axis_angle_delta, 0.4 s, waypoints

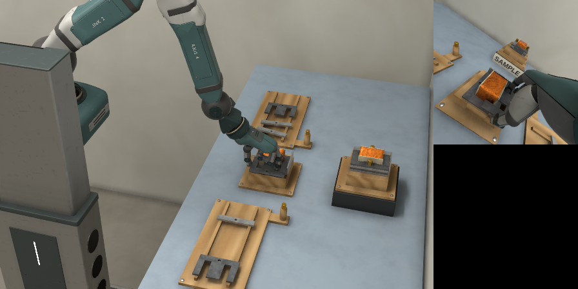R 204 -503 65, 18 -1 -98, 0 -100 1, 39, tips 16 10 125, 15 83 126, 6 44 63. Base. Camera -1142 -784 1082, 79 24 -57, 29 -96 0

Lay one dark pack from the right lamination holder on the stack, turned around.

position: 0.0 0.1 0.0; rotation: 0.94 0.07 0.32 0.1; gripper: 4.2; thumb: 0.0 -0.3 0.0; index: 0.0 0.3 0.0; middle: 0.0 0.0 0.0
base: 0.0 0.0 0.0
